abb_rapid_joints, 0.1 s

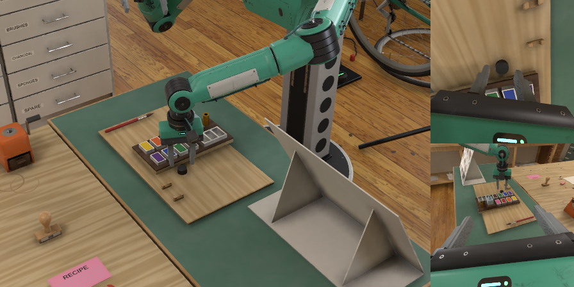R joints 28 28 -7 129 -103 75 -26, 528 -125 1075, 42 85 -31, 91 -37 19, 110. L joints 94 34 -112 66 -78 73 89, 736 305 854, 0 0 -100, 87 -50 1, 44. Torso joints 591. Camera 1593 1439 1975, -52 -61 -60, -76 65 0
T_ROB_R: MoveAbsJ [28.1,28.4,-7.0,128.7,-103.0,74.8,-26.1], vmax, fine, tool0;
T_ROB_R: g_MoveTo 110.0;
T_ROB_L: MoveAbsJ [93.9,34.4,-112.1,65.6,-78.5,72.9,89.1], vmax, fine, tool0;
T_ROB_L: g_MoveTo 43.8;
Set_torso [590.9];

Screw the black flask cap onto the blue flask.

T_ROB_L: MoveAbsJ [93.6,34.3,-112.1,65.5,-78.6,72.6,89.0], vmax, fine, tool0;
